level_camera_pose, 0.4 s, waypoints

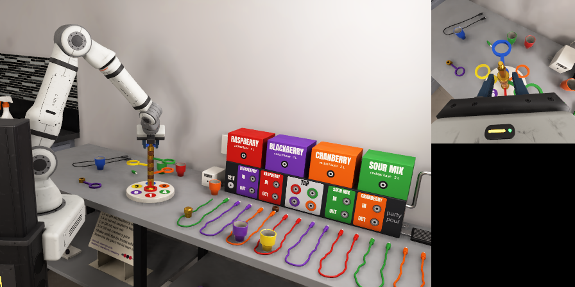R -256 430 1535, -11 74 66, 99 -1 17, 40. Base. Camera 1518, 1 26 97, 100 -5 0
R436608634489574566599499517040 B500500500

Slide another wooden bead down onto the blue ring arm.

R446605621479579558594499535050
